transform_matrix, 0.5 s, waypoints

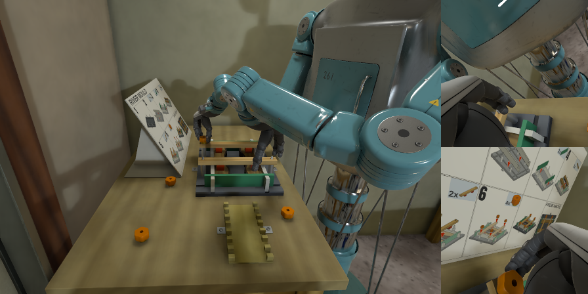R 432 -276 96, 0 -1 -100, 32 -95 1, 24, tips 5 26 123, 20 64 125, 5 65 125. L 327 20 143, -1 0 -100, 86 51 0, 96, tips 15 9 124, 22 -103 125, 4 -103 126. Base. Camera 619 518 431, -28 -87 -41, -95 30 2
right matrix: 0.946 0.324 0.005 0.432 0.324 -0.946 -0.006 -0.276 0.003 0.007 -1.000 0.096; gripper: 0.024; thumb: 0.005 0.026 0.123; index: 0.020 0.064 0.125; middle: 0.005 0.065 0.125
left matrix: -0.505 0.863 -0.005 0.327 0.863 0.505 0.003 0.020 0.005 -0.003 -1.000 0.143; gripper: 0.096; thumb: 0.015 0.009 0.124; index: 0.022 -0.103 0.125; middle: 0.004 -0.103 0.126
base: 0.000 0.000 0.000

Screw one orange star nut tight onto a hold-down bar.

right matrix: 0.975 0.223 -0.004 0.429 0.223 -0.975 -0.009 -0.276 -0.006 0.008 -1.000 0.094; gripper: 0.009; thumb: 0.025 0.064 0.107; index: 0.020 0.039 0.114; middle: 0.005 0.049 0.119
